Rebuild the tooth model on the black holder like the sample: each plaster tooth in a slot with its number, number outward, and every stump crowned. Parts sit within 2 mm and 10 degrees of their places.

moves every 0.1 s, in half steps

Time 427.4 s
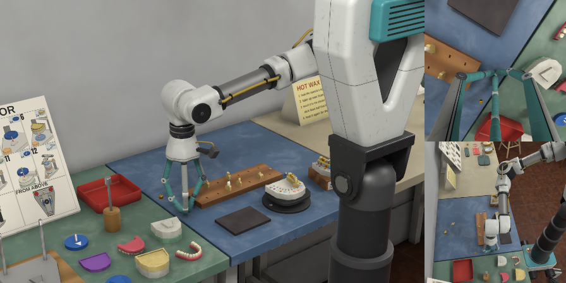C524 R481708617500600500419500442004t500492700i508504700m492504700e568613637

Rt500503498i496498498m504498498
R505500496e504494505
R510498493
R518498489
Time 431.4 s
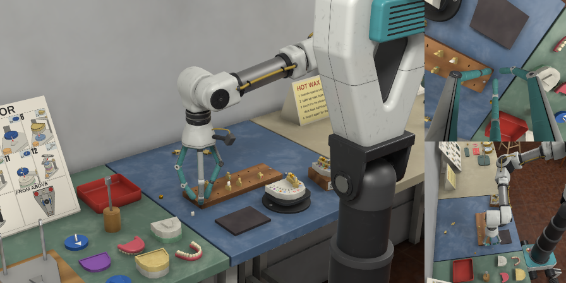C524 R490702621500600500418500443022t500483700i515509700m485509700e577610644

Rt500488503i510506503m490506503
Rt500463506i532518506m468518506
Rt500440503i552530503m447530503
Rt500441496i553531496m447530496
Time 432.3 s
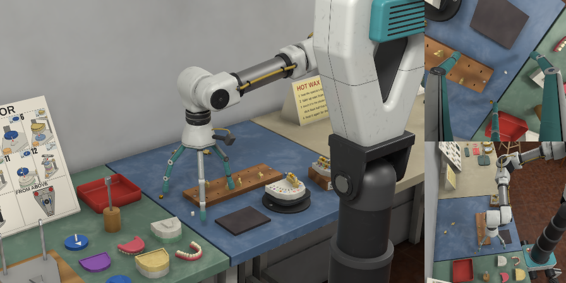C524 R490702621500600500418500443175t500404700i584548700m417548700e577610644

R498472496500520500500t500508500i493496500m507496500
R498460496500530500500t500511500i490494500m510494500
R498460493500540500500t500510500i490494500m509494500
R496470492500552500500t500510500i490495500m509495500e500500500
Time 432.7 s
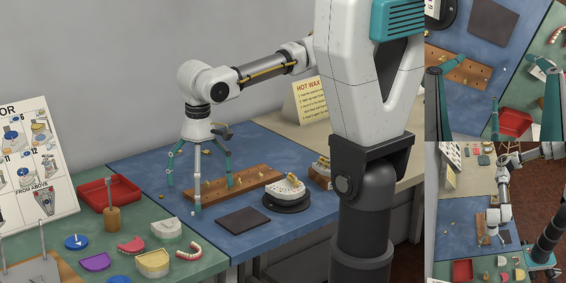C524 R490697621500600500411500455154t500416700i572542700m428542700e577609644

R494482491500566500500t500510500i490495500m510495500
R494494491501578498500t500510500i490494500m509495500
R493496490500586500500t500510500i491494500m509494500
R494498488500590500500t500510500i490494500m509494500
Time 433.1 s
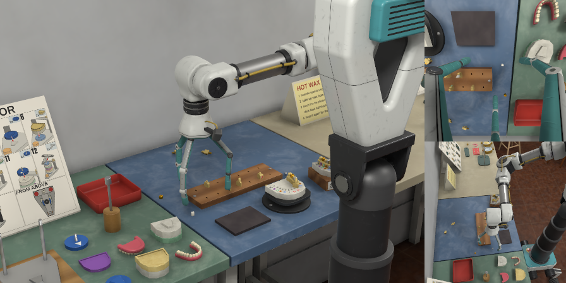C524 R489695620500600500400500495126t500430700i559534700m440535700e577612643

R492498487502594501500t500510500i490494500m510495500
R492498487503596500500t500510500i490494500m510495500e498530479
R492500487501596498500t500510500i490494500m510495500e497530478
R492498487500596500500t500510500i490494500m510494500e500530477
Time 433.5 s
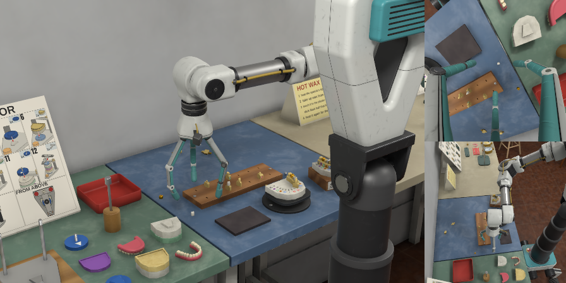C524 R488695618500600500412500547096t500444700i546526700m453528700e577617639

R494500488500596500500t500511500i490494497m510494500e501534476
R494498488502594501500t500511497i490494486m510494491e499534474
R493498490502592501500t500512486i490494476m510494480e498534473
R493498490502588501500t500512475i490495474m510494471e498532473
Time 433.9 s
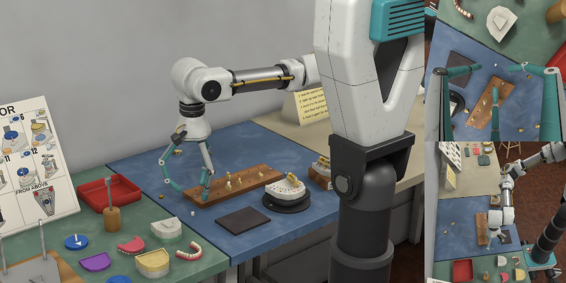C524 R487695616500600500449500586061t500460694i530517684m468518689e577623635

R493498490500582500500t500512474i491495484m509495479
R494498491500570500500t500511484i492495493m508495490
R496498492500556500500t500510493i493496498m508495497
R496498495502544501500m505497499
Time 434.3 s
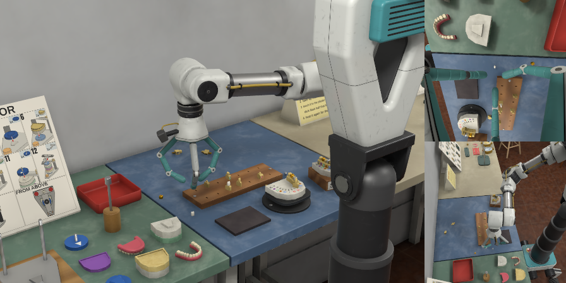C524 R486695615500600500488500599033t500476668i519511668m480511668e576628631

R499500494500534500500t500505500i495498500m505497500
R498498496500522500500t500504500i496498500m504498500
Rt500505500m504498500
Rt500502499i498499499m502499499
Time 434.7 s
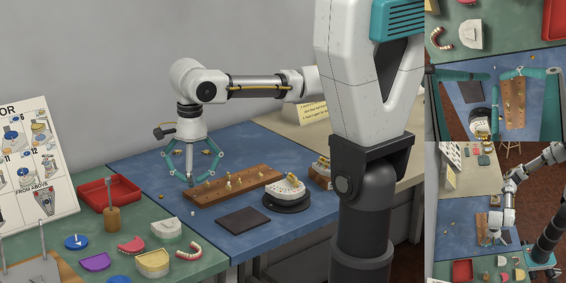C524 R485695615500600500504500600020t500483667i514508667m486508667e576629629

Rt500501499i498498499m502499499
Rt500501500i500500501m500500501
Rt500501501i501500501m500500501
R501512496
R500534497
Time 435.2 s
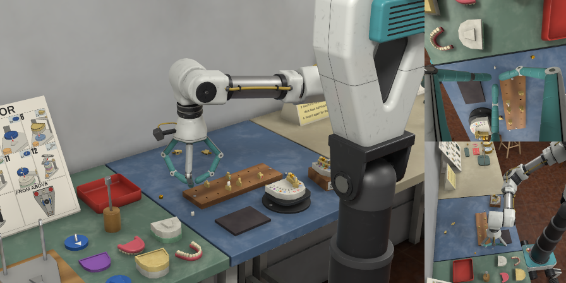C524 R486696615500600500504500600018t500485667i513507668m487508668e576630629

R500554497
R500564497e504512488
R500568497
R501568498
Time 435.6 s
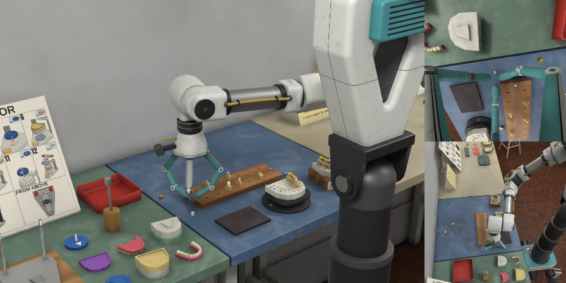C524 R485706615500600500504500600018t500485667i514507668m487508668e576632627

R500558497502500501500
hold
R500514497
hold
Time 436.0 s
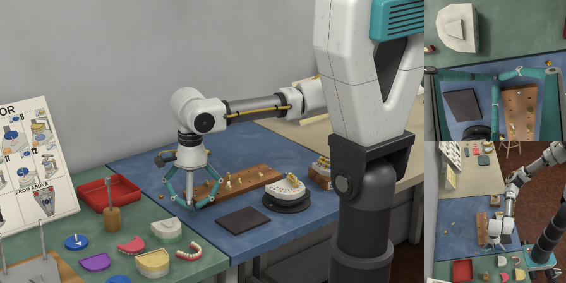C524 R485712615500600500504500600018t500485667i514507668m487508668e577634624

R501500498
hold
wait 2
R501508498
R501516498
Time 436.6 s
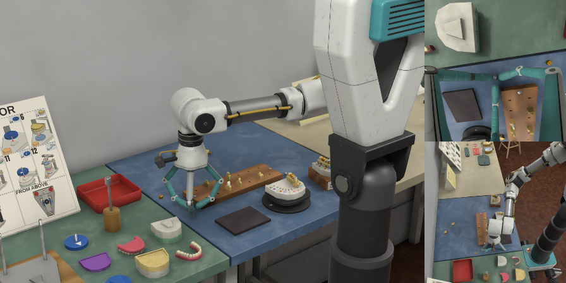C524 R486713615500600500504500600018t500485667i514507668m487508668e577634624

R501522498
R498520499
R500514497
R500510497
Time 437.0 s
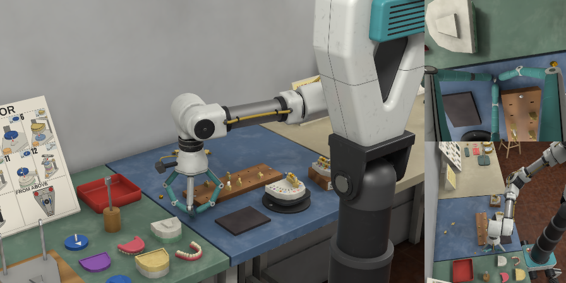C524 R486716615500600500504500600018t500485667i514507668m487508668e577635623

hold
hold
hold
Rt500504501i495498500m505497500
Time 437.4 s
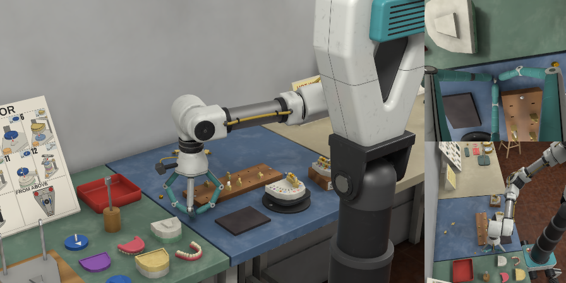C524 R486717615499600500504500600018t500485667i513507668m487508668e577635623

hold
Rt500504501i495497500m505497500
Rt500504501i496497500m505497500
Rt500504501i496497500m505497500
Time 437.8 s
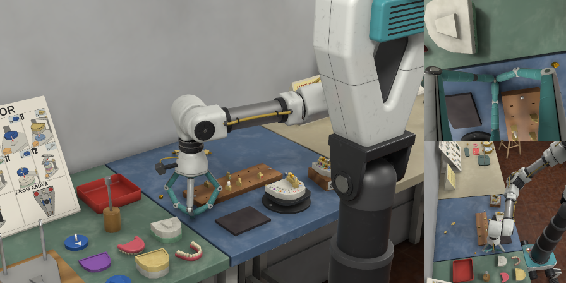C524 R486717615499600500504500600005t500491667i508505668m493504668e577635623

Rt500500499i498499499m501499499
Rt500502498i496498497m503498497
hold
hold
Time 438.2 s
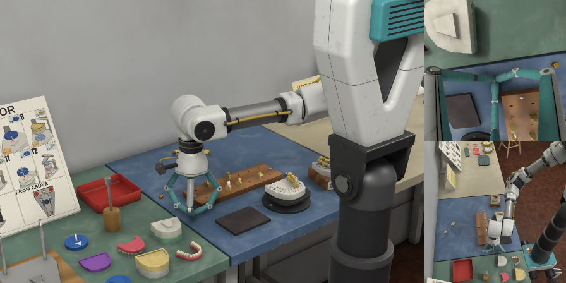C524 R486717615499600500504500600004t500491667i507504667m493503667e577635623

Ri497498498
hold
hold
R501496498
R501492498
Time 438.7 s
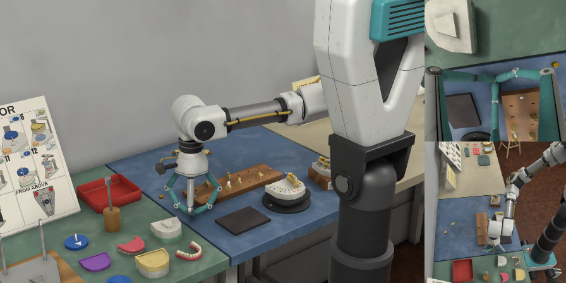C524 R486717615500600500504500600004t500491667i507504667m493503667e577635623

R501486498
R500478500
R505468504
R515456514500496500500e514484528
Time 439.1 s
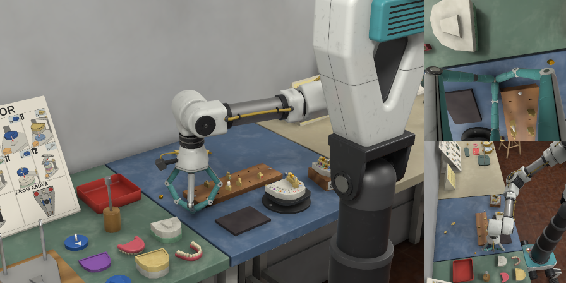C524 R486713616499600500504500600004t500491667i507504667m493503667e577634624

R538450533501492498500e538478543
R560450557501488498500e559474554
R581456575498484499500e581472558
R593464587498482499500e594470558
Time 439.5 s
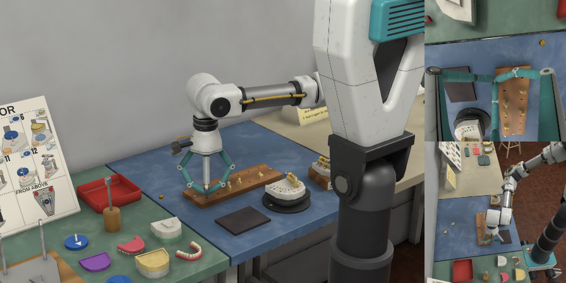C524 R496706625500600500497500600004t500491667i507504667m493503667e586631632

R599472591498482499500e601466555
R599476594500482500500
R599480594500482500500
R599482594501482498500
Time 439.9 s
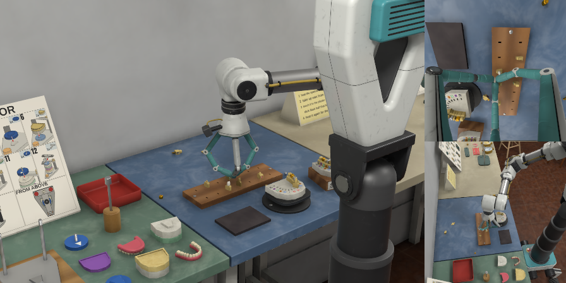C524 R511702639499600500488500599004t500491667i507504667m493503667e603625640

R597492590500482497500
R589502584500482497500
R571520565498486499500e562474514
R547532545500490500500
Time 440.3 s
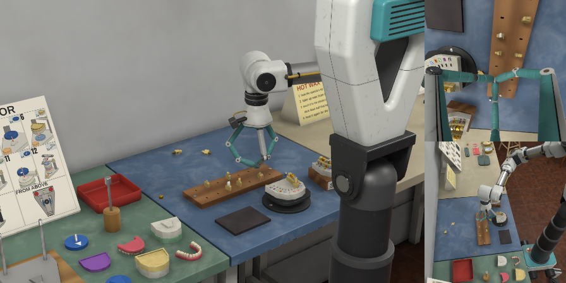C524 R527703654500600500477500597004t500491667i507504667m493503667e617620643

R524528521
R510516507
hold
hold
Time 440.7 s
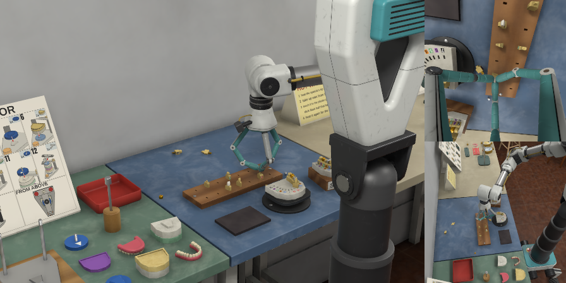C524 R529707656500600500476500597004t500491667i507504667m493503667e619620643

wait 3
R500500497
R500504497
R500508497
R500508497
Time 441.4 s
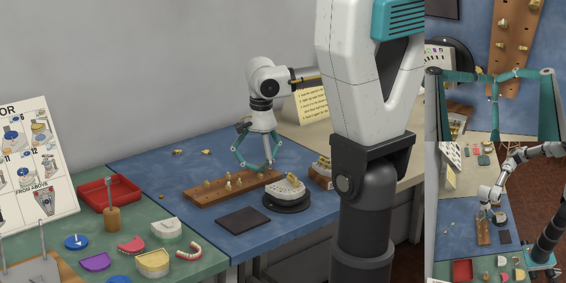C524 R529707656500600500476500597004t500491667i507504667m493503667e619620643

R500506497
R500504497
R500504497
hold
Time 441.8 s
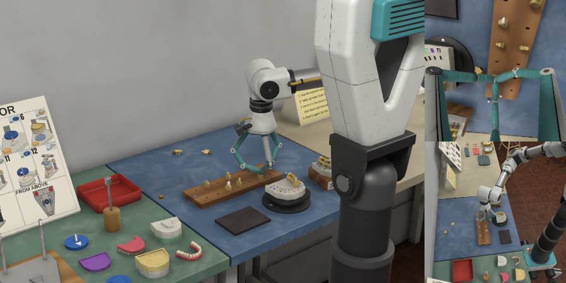C524 R529709656500600500476500597004t500491667i507504667m493503667e619621643

hold
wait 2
R500498497
R500500497t500502499i498498498m502499499
Rt500501500i499499500m501500500
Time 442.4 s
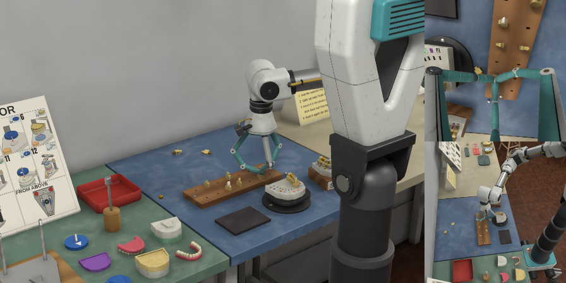C524 R529709656500600500476500597004t500491667i507504667m493504667e619621643

Rt500499500i500501500m499500500
Rt500498500i501501500m499501500
Rt500498500i502501500m498501500
Rt500498500i502501500m498501500
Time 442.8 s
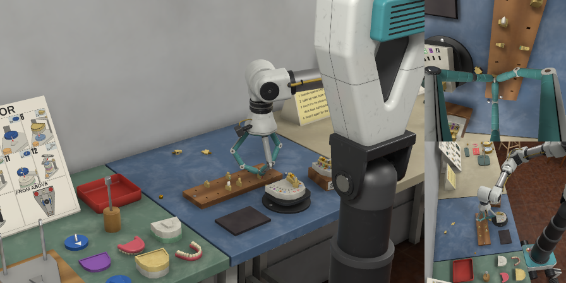C524 R529709656500600500476500597008t500489667i509505668m492505668e619621643

Rt500496500i505503500m495503500
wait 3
R500498497
hold
hold
R500492497
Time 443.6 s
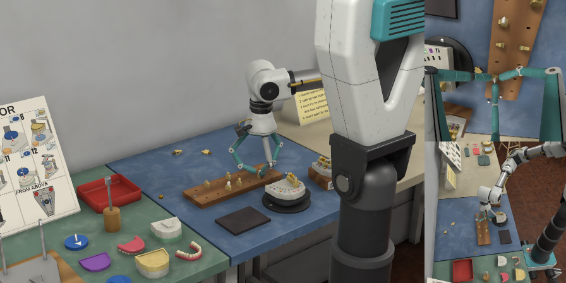C524 R529709656500600500476500597018t500485667i513508668m487507668e619621643

R500482497
R500470497
R500464497500496500500
R501466498500482500500
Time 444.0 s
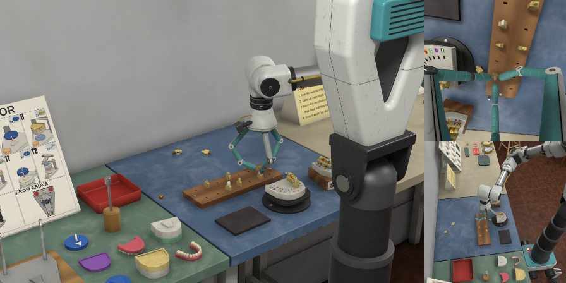C524 R529706656500600500475500597018t500485667i514508668m487507668e619620643

R504472501500464500500
R509480502500440500500
R512486504500418500500
R515492506500404500500e513464520
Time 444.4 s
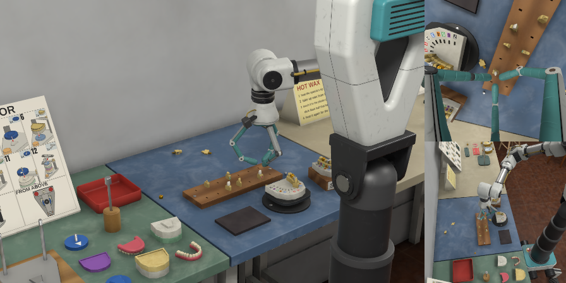C524 R531702656500600500449500586018t500485667i513508668m487507668e621616645

R516496509500398500500e513464520
R517500510500396500500e511466518
R517502508500394500500e514470515
R518502509500394500500e512472514
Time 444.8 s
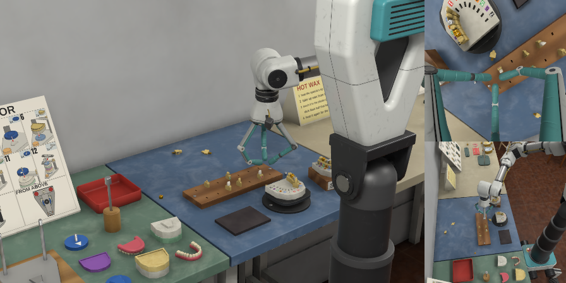C524 R533703658500600500410500543018t500485667i513508668m487507668e623611648

R517502508500394500500e510472513
R518504509500394500500
R518506509500394500500
R518506509500394500500
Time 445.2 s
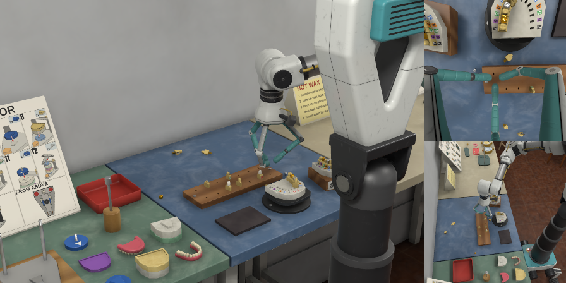C524 R536703660500600500401500484018t500485667i513508668m487507668e625607650

R517506510501394498500
R517506510501394498500
R517506510500394500500
R518506509500394500500e510474510
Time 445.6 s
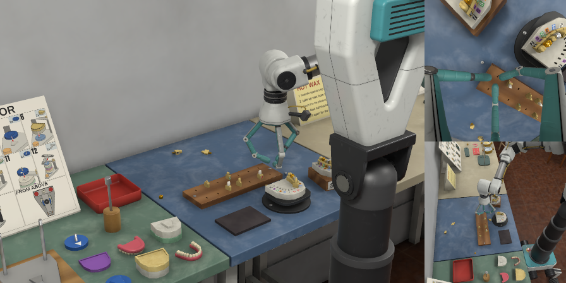C524 R539705662500600500428500430018t500485667i513508668m487507668e626604651

R518506509500392500500e510472510
R518504509500392500500
R518506509500394500500
R518506509500394500500
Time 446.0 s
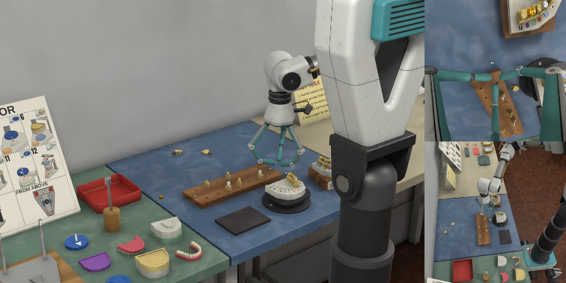C524 R542706664500600500481500402018t500485667i513508668m487507668e627599653

R518508509500394500500
R517508508500394500500
R517510508500394500500
R516512509500394500500e501482506
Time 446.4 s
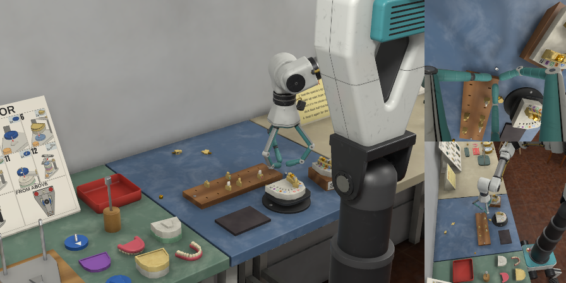C524 R546708666500600500540500409018t500485667i513508668m487507668e628597653

R514514508502398501500e501482506
R512518507500414500500
R510520503500432500500
R504514501500458500500
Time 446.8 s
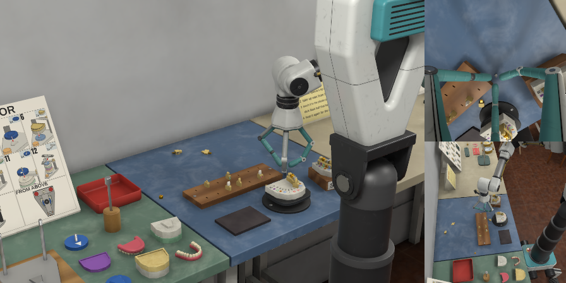C524 R548711667500600500580500440018t500485667i513508668m487507668e628595654

R501508498
hold
hold
hold
hold
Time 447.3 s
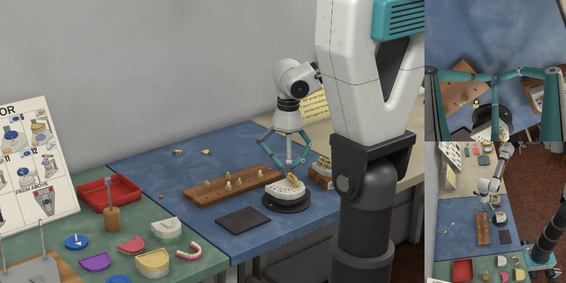C524 R548713667500600500585500448018t500485667i513508668m487507668e627595654

hold
R501506496
R501514496
R501518496
R500518497
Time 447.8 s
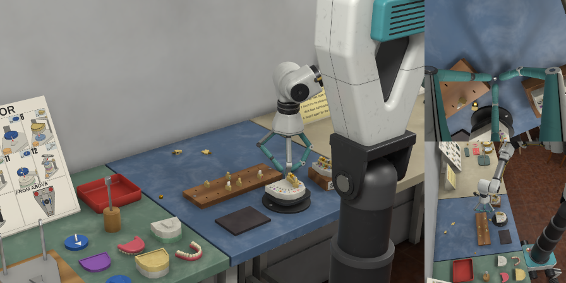C524 R548715667500600500585500448018t500485667i513508668m487507668e627596654

R500512497
R501508498
R501504498
hold
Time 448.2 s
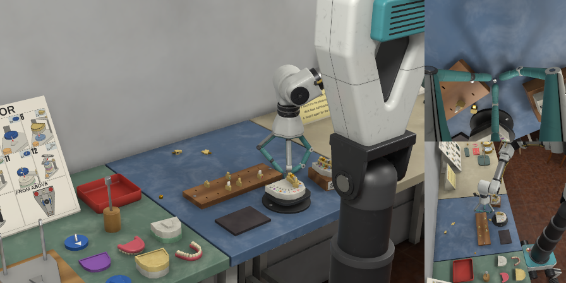C524 R548717667500600500585500448017t500485667i513508668m487507668e626597654

hold
Rt500502501i497498500m503498500
Rt500504501i495497500m505497500
Rt500504501
Rt500505501i495497500m505497500
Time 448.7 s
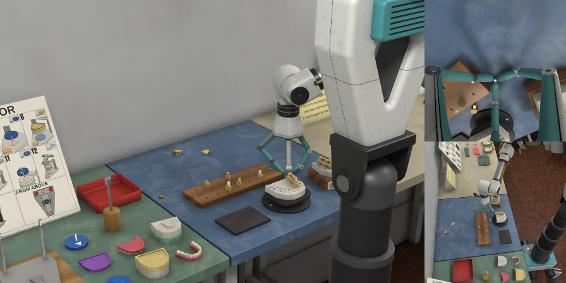C524 R548717667500600500585500448007t500490667i509505668m492505668e626597654

Rt500505500i495497500m505497500
Rt500500499i499499499m501500499
Rt500502498i497498497m503498497
Ri496498497
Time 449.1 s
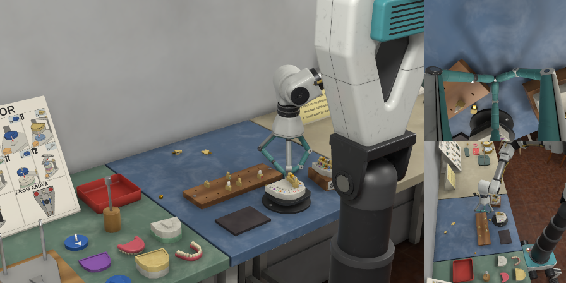C524 R548717667500600500585500448004t500491667i507504667m493504667e626597654

hold
Ri497498498
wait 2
R500494497
R500490497
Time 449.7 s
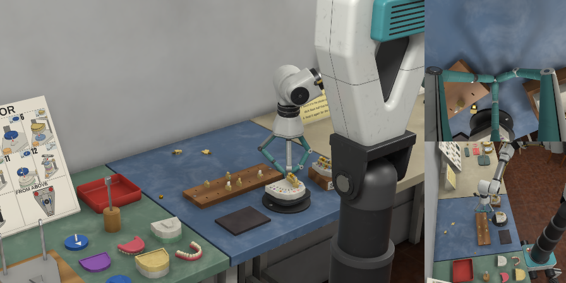C524 R548717667500600500585500448004t500491667i507504667m493504667e626597654

R500484497
R498478499
R495466496
R489452494500496500500
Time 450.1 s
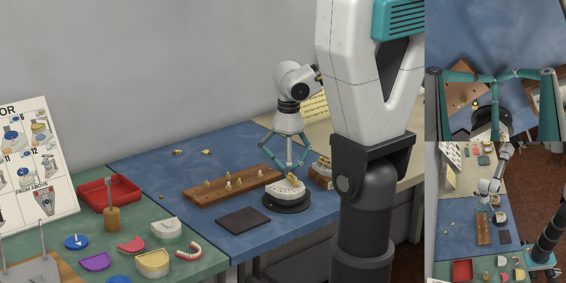C524 R548713667500600500585500448004t500491667i507504667m493504667e627596654

R469436484500490500500
R449428475500482500500
R421434461500474500500
R402444454501468498500
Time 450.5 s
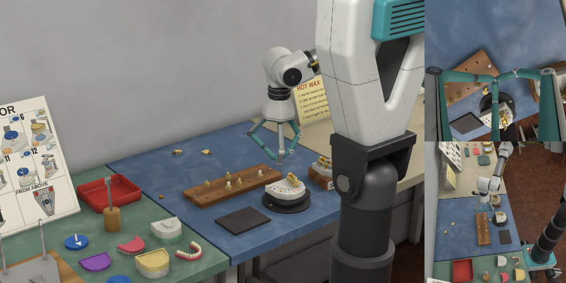C524 R539702663499600500590500457004t500491667i507504667m493504667e624592656

R389458448501464498500e407492511
R383468446501464498500e398494506
R382476444500464500500e393498500
R382482444500464500500e392502494
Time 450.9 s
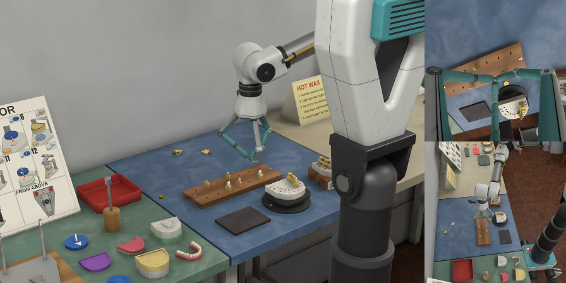C524 R520698655500600500597500477004t500491667i507504667m493504667e608591657

R382488444500464500500e390504488
R383496446500462500500
R391514449500464500500
R406534455502468501500
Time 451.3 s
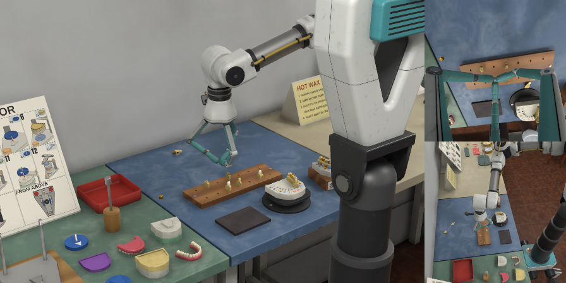C524 R501698647501600500600499498004t500491667i507504667m493504667e589593655

R435548467502478501500
R463550480
R484536491500494503500
hold
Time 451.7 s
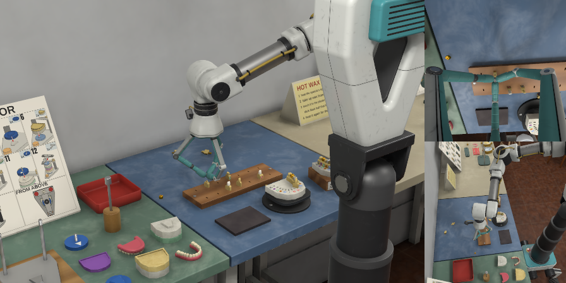C524 R495706644500600500600500505004t500491667i507504667m493504667e579598650

hold
hold
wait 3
R500504500
R500508500
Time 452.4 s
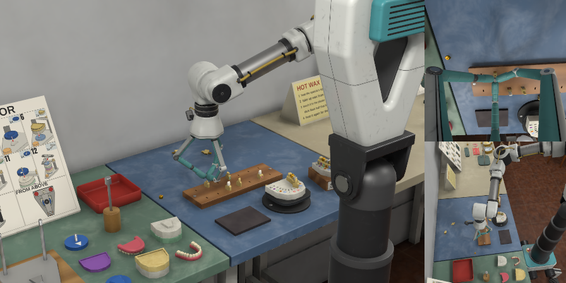C524 R494706644499600500600501506004t500491667i507504667m493504667e580598650

R500510500
R498510499
R500508497
R500506497
